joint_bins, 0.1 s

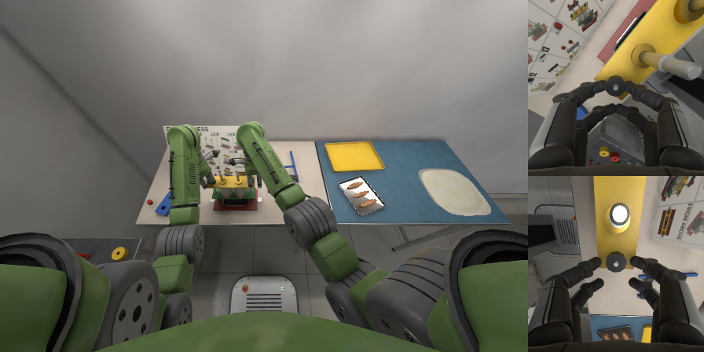R joints -28 6 75 21 45 -127 70, 518 37 1036, 0 0 -100, 100 6 0, 40, tips 18 -28 146, 18 28 146, -18 27 147, -18 -27 146. L joints 6 -9 66 58 116 153 150, 506 242 1036, 0 -1 -100, -77 -64 0, 22, tips 18 18 146, 18 -20 146, -18 -5 142, -18 6 142. Torso joints 837. Base. Camera 105 1 1672, 56 0 -83, -1 -100 0

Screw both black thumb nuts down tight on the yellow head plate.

128 128 128 128 128 128 128 81 128 128 128 128 128 128 128 128 128 128 128 128 128 128 129 126 129 127 122 15 128 128 128 128 128 128 128 128 128 128 128 128 128 128 128 128
